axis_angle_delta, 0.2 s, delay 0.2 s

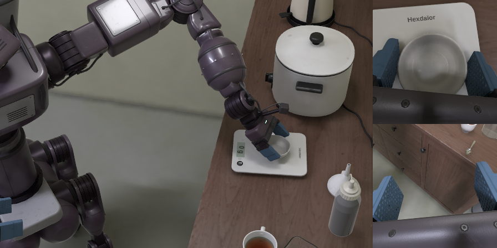R 561 -91 267, 12 95 -29, 95 -3 30, 94. L 573 681 55, 58 42 -70, 58 -81 0, 84. Camera 1498 -161 1422, -60 35 -72, 53 85 -3

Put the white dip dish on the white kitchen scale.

right position: 0.0 0.0 0.0
left position: 0.0 0.0 -0.5; rotation: 0.00 0.04 1.00 0.5; gripper: 7.4
